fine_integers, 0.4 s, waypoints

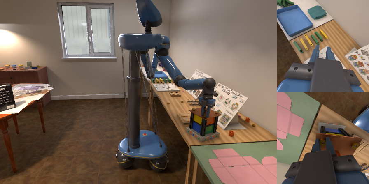R 84 -844 993, 0 0 -100, -38 93 0, 22. L 482 448 1155, 66 38 -65, 50 -87 0, 26. Base. Camera -757 -1711 1523, 35 88 -31, 93 -37 1
8363,-84415,99266,-6028,30827,-51,2237,48165,44768,115467,-25807,-6916,-11911,2590,0,0,0

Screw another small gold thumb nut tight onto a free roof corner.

8294,-84385,99226,4452,31106,-46,1231,48132,44761,115487,-25804,-6916,-11916,2590,-4,-9,-5
